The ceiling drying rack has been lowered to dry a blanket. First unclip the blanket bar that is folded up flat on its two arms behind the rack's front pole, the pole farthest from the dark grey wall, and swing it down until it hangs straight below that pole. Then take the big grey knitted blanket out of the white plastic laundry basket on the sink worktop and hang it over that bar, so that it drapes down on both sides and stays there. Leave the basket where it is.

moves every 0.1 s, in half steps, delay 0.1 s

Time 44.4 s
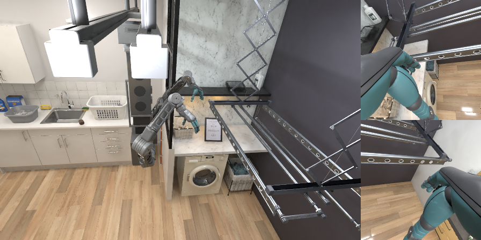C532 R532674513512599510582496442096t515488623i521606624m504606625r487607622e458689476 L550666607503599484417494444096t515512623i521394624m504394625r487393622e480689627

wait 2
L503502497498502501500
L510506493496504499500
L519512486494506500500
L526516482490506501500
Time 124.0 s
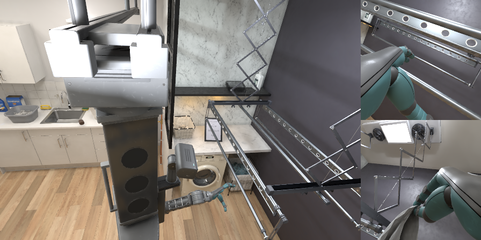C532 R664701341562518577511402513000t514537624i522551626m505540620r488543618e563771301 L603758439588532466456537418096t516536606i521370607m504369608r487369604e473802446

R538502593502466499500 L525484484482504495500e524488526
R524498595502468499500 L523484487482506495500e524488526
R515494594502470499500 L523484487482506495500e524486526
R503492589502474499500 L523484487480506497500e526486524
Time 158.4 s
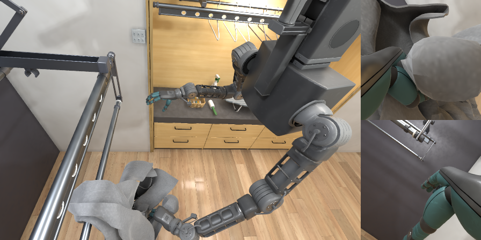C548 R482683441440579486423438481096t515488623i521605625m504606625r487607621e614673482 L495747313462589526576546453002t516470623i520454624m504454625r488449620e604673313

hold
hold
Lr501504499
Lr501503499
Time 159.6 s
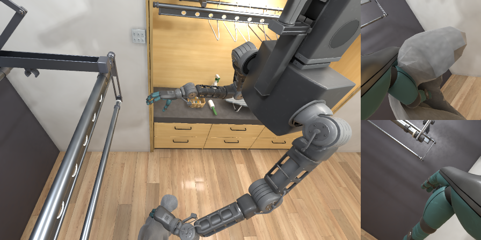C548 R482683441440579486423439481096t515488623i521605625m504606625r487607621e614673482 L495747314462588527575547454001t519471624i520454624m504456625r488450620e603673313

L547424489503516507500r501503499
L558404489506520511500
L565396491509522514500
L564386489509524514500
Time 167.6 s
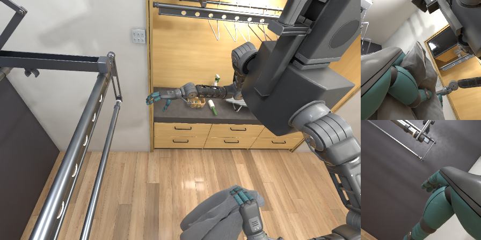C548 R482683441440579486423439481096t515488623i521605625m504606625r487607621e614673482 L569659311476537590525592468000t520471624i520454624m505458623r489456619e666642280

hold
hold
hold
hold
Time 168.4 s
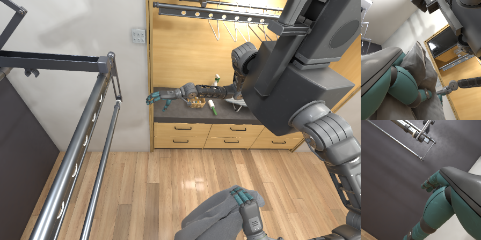C548 R482683441440579486423439481096t515488623i521605625m504606625r487607621e614673482 L569659311476537590525592468000t520471624i520454624m505458623r489456619e666642280

hold
hold
hold
hold
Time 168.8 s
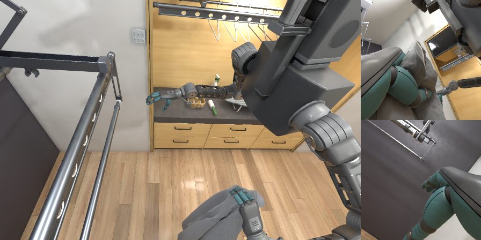C548 R482683441440579486423439481096t515488623i521605625m504606625r487607621e614673482 L569659311476537590525592468000t520471624i520454624m505458623r489456619e666642280

hold
hold
hold
hold
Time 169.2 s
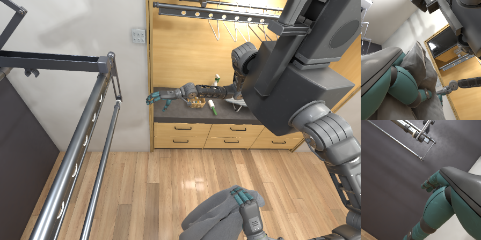C548 R482683441440579486423439481096t515488623i521605625m504606625r487607621e614673482 L569659311476537590525592468000t520471624i520454624m505458623r489456619e666642280

hold
hold
hold
hold
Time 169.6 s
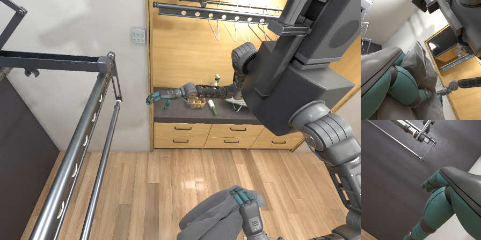C548 R482683441440579486423439481096t515488623i521605625m504606625r487607621e614673482 L569659311476537590525592468000t520471624i520454624m505458623r489456619e666642280

hold
hold
hold
hold
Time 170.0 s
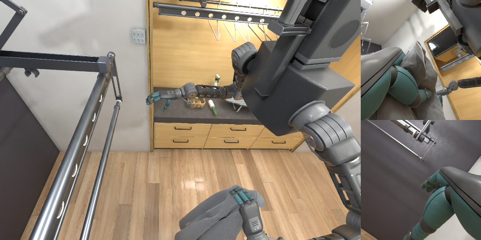C548 R482683441440579486423439481096t515488623i521605625m504606625r487607621e614673482 L569659311476537590525592468000t520471624i520454624m505458623r489456619e666642280

hold
hold
hold
hold
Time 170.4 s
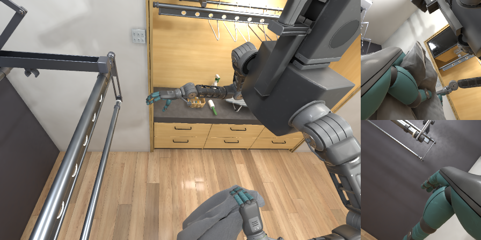C548 R482683441440579486423439481096t515488623i521605625m504606625r487607621e614673482 L569659311476537590525592468000t520471624i520454624m505458623r489456619e666642280

hold
hold
hold
hold
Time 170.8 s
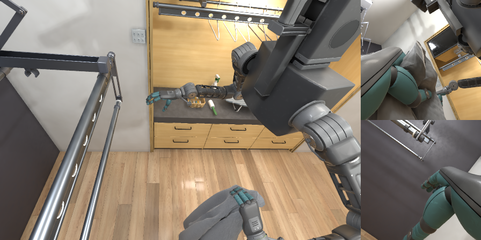C548 R482683441440579486423439481096t515488623i521605625m504606625r487607621e614673482 L569659311476537590525592468000t520471624i520454624m505458623r489456619e666642280

hold
hold
hold
hold
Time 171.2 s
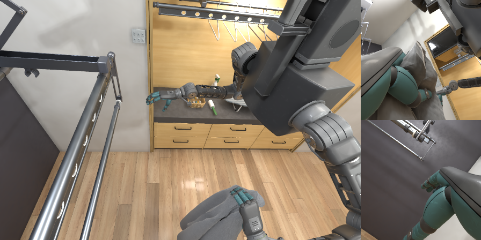C548 R482683441440579486423439481096t515488623i521605625m504606625r487607621e614673482 L569659311476537590525592468000t520471624i520454624m505458623r489456619e666642280

hold
hold
hold
hold
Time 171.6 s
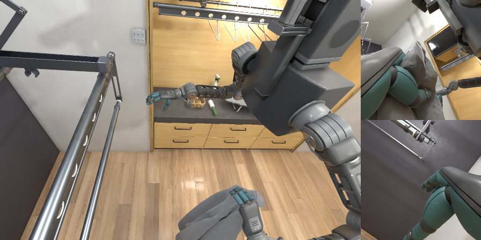C548 R482683441440579486423439481096t515488623i521605625m504606625r487607621e614673482 L569659311476537590525592468000t520471624i520454624m505458623r489456619e666642280

hold
hold
hold
hold
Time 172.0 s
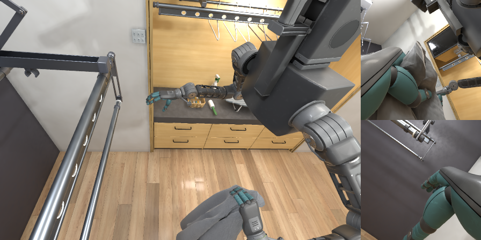C548 R482683441440579486423439481096t515488623i521605625m504606625r487607621e614673482 L569659311476537590525592468000t520471624i520454624m505458623r489456619e666642280

hold
hold
hold
hold
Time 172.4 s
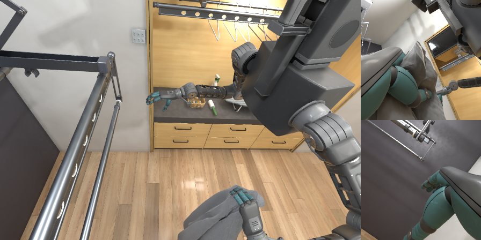C548 R482683441440579486423439481096t515488623i521605625m504606625r487607621e614673482 L569659311476537590525592468000t520471624i520454624m505458623r489456619e666642280

hold
hold
hold
hold
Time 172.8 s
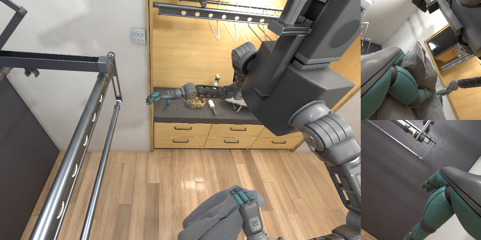C548 R482683441440579486423439481096t515488623i521605625m504606625r487607621e614673482 L569659311476537590525592468000t520471624i520454624m505458623r489456619e666642280

hold
hold
hold
hold
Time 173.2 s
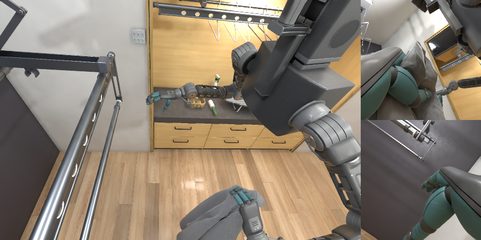C548 R482683441440579486423439481096t515488623i521605625m504606625r487607621e614673482 L569659311476537590525592468000t520471624i520454624m505458623r489456619e666642280

hold
hold
hold
hold
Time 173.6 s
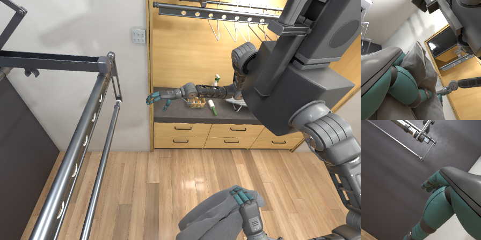C548 R482683441440579486423439481096t515488623i521605625m504606625r487607621e614673482 L569659311476537590525592468000t520471624i520454624m505458623r489456619e666642280

hold
hold
hold
hold
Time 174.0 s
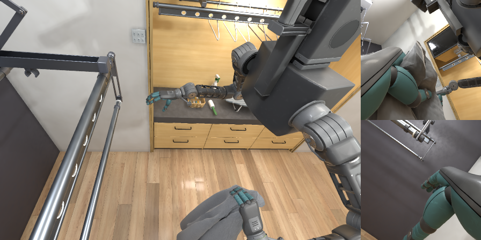C548 R482683441440579486423439481096t515488623i521605625m504606625r487607621e614673482 L569659311476537590525592468000t520471624i520454624m505458623r489456619e666642280

hold
hold
hold
hold
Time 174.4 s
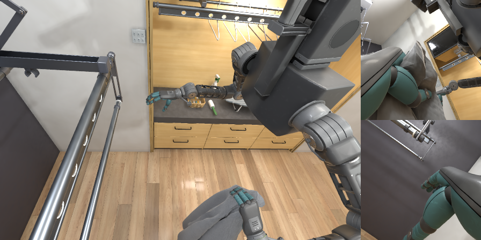C548 R482683441440579486423439481096t515488623i521605625m504606625r487607621e614673482 L569659311476537590525592468000t520471624i520454624m505458623r489456619e666642280

hold
hold
hold
hold
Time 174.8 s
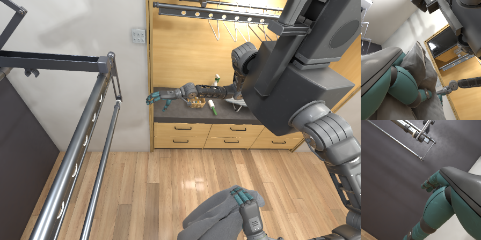C548 R482683441440579486423439481096t515488623i521605625m504606625r487607621e614673482 L569659311476537590525592468000t520471624i520454624m505458623r489456619e666642280

hold
hold
hold
hold
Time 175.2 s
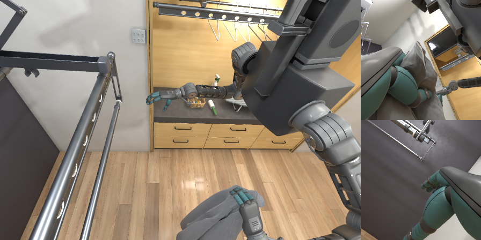C548 R482683441440579486423439481096t515488623i521605625m504606625r487607621e614673482 L569659311476537590525592468000t520471624i520454624m505458623r489456619e666642280

hold
R499490492492500501500e495496510 L488486502
R499476481484498502500e493496515 L474478510493498503500
R501462470474498503500e494498507 L458466518493496503500
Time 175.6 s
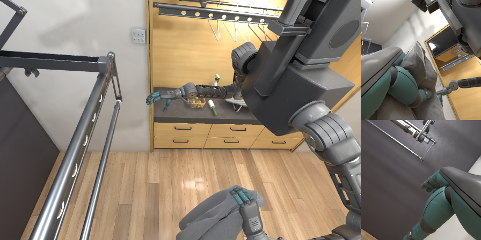C548 R482682440440579485423438482096t515488623i521605625m504606625r487607621e614673483 L568658311476537590525592468000t520471624i520454624m505458623r489456619e665642280

R502454461465498504500 L447458524490494502500
R501448457462498506500e496504495 L441454526490494502500
R499448458460496507500e492504496 L440454527491494504500
R501448457462496506500e495506487 L441456526493494503500
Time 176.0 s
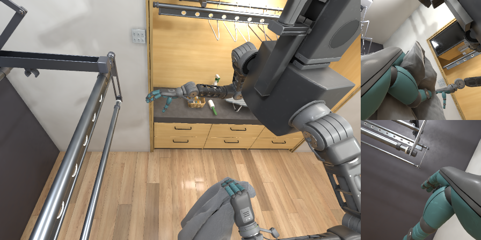C548 R483673432438572467425434495096t515488623i521605625m504606625r487607621e613673482 L558652316473538588525591468000t520471624i520454624m505458623r489456619e660643278

R503448456461496504500e498510471 L441454526493494503500e462508489
R502448454460496502500e495510470 L441454524492492501500e460508489
R503452456461494500500e493510475 L440456527492492501500e456504486
R507454455463490497500e487508483 L441456526491492504500e453498483
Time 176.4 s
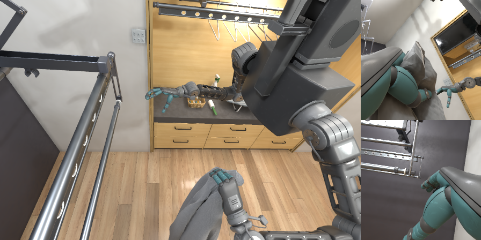C548 R483664424437560450427432510096t515488623i521605625m504606625r487607621e612675478 L548645321470538587525591468000t520471624i520454624m505458623r489456619e652646276

R507456455463488492500e483508489 L441456526491492504500e451498484
R509460456467484487500e475504507 L441456526e448498485
R512464457470482483500e467502521 L441456526492494501500e446496486
R511466460471482481500e466502523 L440454527492492501500e444494487
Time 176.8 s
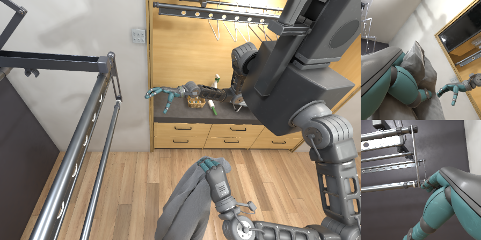C548 R485654415444547432424439522096t515488623i521605625m504606625r487607621e609676476 L535637328465539585526591469000t520471624i520454624m505458623r489456619e642648274

R513470461471482481500 L441454526490492502500e444494487
R512470459471480481500 L441454524491492504500e440492488
R512472459471480481500 L441454526493492503500e441488490
R511470460473480480500 L441456526492492501500
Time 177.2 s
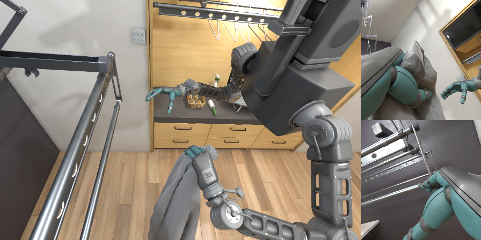C548 R489647405461536415412457521096t515488623i521605625m504606625r487607621e602677479 L522628334461540583527591469000t520471624i520454624m505458623r489456619e631650274

R512470459473480480500 L441454526492494501500
R512472459473480480500 L441454526490494502500
R512470459471480481500 L442454528490492502500
R512472459471480481500 L442454528492492501500
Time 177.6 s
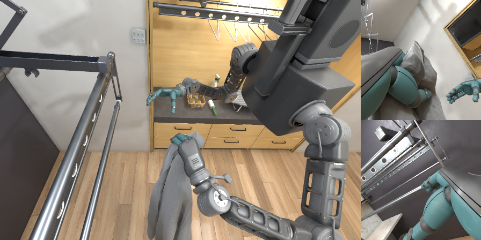C548 R492640396478523405405474515096t515488623i521605625m504606625r487607621e596678478 L509621340457540581528591469000t520471624i520454624m505458623r489456619e618649274

R512472459474482482500 L443456525493494503500
R509476467479484484500 L454462519493494503500
R505482474482488487500 L466470513
R503490486 L481480507
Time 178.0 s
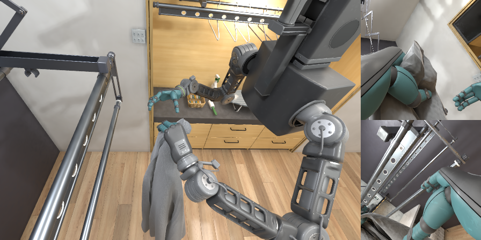C548 R495635389492509401401487507096t515488623i521605625m504606625r487607621e591679475 L499614346453541579528591469000t520471624i520454624m505458623r489456619e606646275

hold
L499492498491498499500
L501492497489500500500
L500492496489500500500
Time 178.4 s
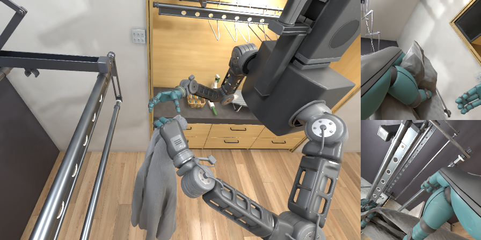C548 R496633386496504400400492504096t515488623i521605625m504606625r487607621e590679474 L496612347452541578528591470000t520471624i520454624m505458623r489456619e603645275

hold
L501494497491500499500
L501494497491500499500
R497498499
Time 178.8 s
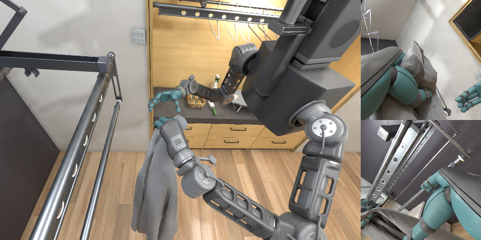C548 R496633386496504400400491504096t515488623i521605625m504606625r487607621e590679474 L496612347452542577528590468000t520471624i520454624m505458623r489456619e603644274

R496498500
hold
hold
hold
